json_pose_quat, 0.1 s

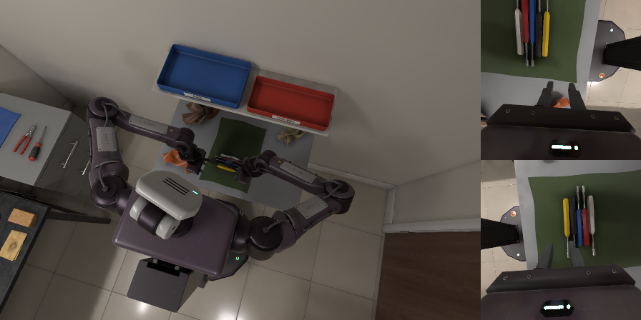R 339 -75 826, 1 35 -94, 100 -1 1, 30. L 317 98 842, 0 -12 -99, -100 2 0, 30. Base. Camera 66 -163 2041, 27 8 -96, 27 -96 0
{"right": {"position": [0.339, -0.075, 0.826], "rotation": [0.123, -0.700, -0.691, -0.129], "gripper": 0.030}, "left": {"position": [0.317, 0.098, 0.842], "rotation": [0.044, 0.699, -0.713, 0.042], "gripper": 0.030}, "base": [0.000, 0.000, 0.000]}

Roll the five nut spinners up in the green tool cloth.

{"right": {"position": [0.321, -0.085, 0.823], "rotation": [0.076, -0.707, -0.699, -0.078]}, "left": {"position": [0.306, 0.078, 0.834], "rotation": [0.020, 0.699, -0.714, 0.022]}}
